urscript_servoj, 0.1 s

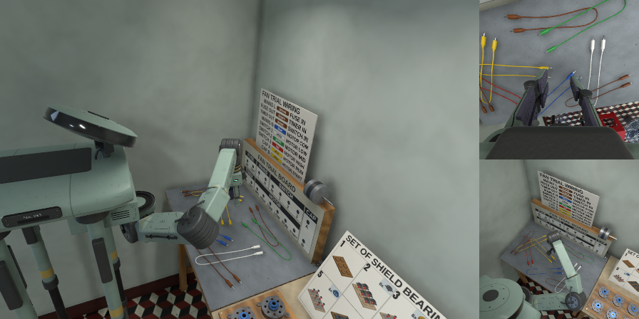R joints 69 116 -60 113 -61 101 -113, 618 -21 182, 13 -3 -99, -21 -98 0, 40. Torso joints 530. Base. Camera 185 -874 867, 40 79 -46, 90 -42 7
servoj([1.1987, 2.0176, -1.0519, 1.9779, -1.0659, 1.7611, -1.9762])
rq_move(169)
set_torso([0.530])
set_base([0.000, 0.000, 0.0000])

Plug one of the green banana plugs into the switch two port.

servoj([1.1600, 2.0431, -1.0966, 1.9530, -1.0799, 1.7680, -1.6705])
